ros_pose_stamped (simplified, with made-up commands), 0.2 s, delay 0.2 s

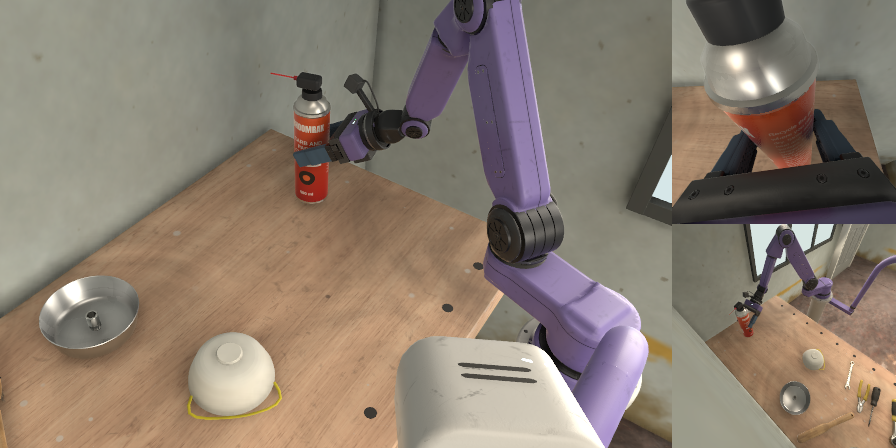R 557 -145 126, 84 19 -50, 22 -97 0, 67. Camera -9 628 797, 41 -62 -67, -82 -57 4
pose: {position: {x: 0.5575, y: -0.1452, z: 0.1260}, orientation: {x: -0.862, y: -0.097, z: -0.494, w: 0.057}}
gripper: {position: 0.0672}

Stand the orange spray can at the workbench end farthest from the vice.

pose: {position: {x: 0.5604, y: -0.1501, z: 0.1221}, orientation: {x: -0.862, y: -0.092, z: -0.496, w: 0.054}}
gripper: {position: 0.0468}
